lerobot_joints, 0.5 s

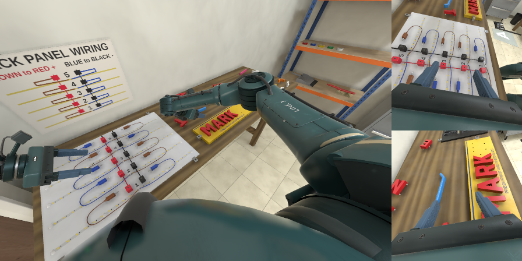R joints 86 16 -110 72 47 -96 -57, 607 -216 90, 40 -69 -61, -87 -50 0, 80. L joints 34 70 -42 104 -62 56 -63, 451 240 121, 22 -77 -60, -96 -28 0, 77. Torso joints 427. Base. Head -20 46. Camera 105 -28 506, 65 -24 -72, -35 -94 0
{"right_j1.pos": 86.0, "right_j2.pos": 15.8, "right_j3.pos": -110.0, "right_j4.pos": 72.0, "right_j5.pos": 47.3, "right_j6.pos": -96.2, "right_j7.pos": -57.3, "right_grip.pos": 73, "left_j1.pos": 33.8, "left_j2.pos": 70.0, "left_j3.pos": -41.7, "left_j4.pos": 103.8, "left_j5.pos": -62.1, "left_j6.pos": 56.0, "left_j7.pos": -62.8, "left_grip.pos": 70, "t1.pos": 426.7, "forward.pos": 0.0, "left.pos": 0.0, "turn_left.pos": 0.0, "pan.pos": -20.4, "tilt.pos": 45.7}

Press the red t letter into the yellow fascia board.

{"right_j1.pos": 82.2, "right_j2.pos": -1.6, "right_j3.pos": -108.0, "right_j4.pos": 56.2, "right_j5.pos": 46.1, "right_j6.pos": -96.3, "right_j7.pos": -60.7, "right_grip.pos": 73, "left_j1.pos": 33.8, "left_j2.pos": 70.0, "left_j3.pos": -41.7, "left_j4.pos": 103.8, "left_j5.pos": -62.1, "left_j6.pos": 55.9, "left_j7.pos": -62.7, "left_grip.pos": 70, "t1.pos": 426.6, "forward.pos": -0.1, "left.pos": 0.1, "turn_left.pos": 0.0, "pan.pos": -20.4, "tilt.pos": 45.7}
